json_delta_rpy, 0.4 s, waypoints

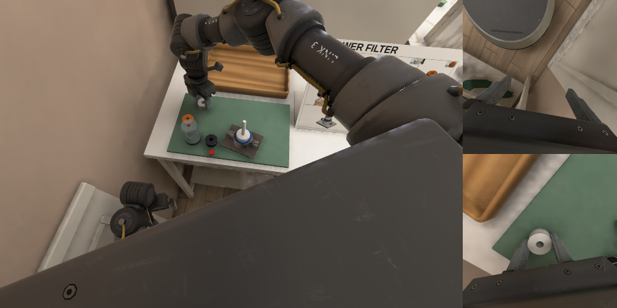R 631 -115 830, 0 0 -100, -90 -44 0, 43. L 335 186 665, -4 5 -100, 16 99 4, 110. Camera 107 -23 1439, 40 -16 -90, -38 -93 0

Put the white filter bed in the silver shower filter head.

{"right": {"position": {"x": -7.2, "y": -2.0, "z": 29.8}, "rotation": {"roll": 0.0, "pitch": 0.0, "yaw": 0.1}, "grip": 0.30}, "left": {"position": {"x": 0.1, "y": -0.3, "z": 0.2}, "rotation": {"roll": 0.0, "pitch": 0.0, "yaw": 0.1}}}
